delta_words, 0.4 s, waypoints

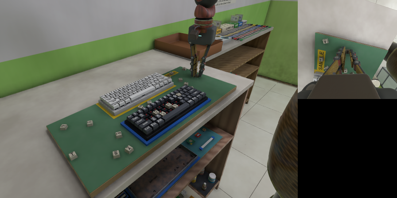R 192 319 694, 0 100 0, 85 0 -52, 14. Camera 364, -2 54 84, 100 3 0

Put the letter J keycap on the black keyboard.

R left 22 up 38 near 40 ccw 14 close 1
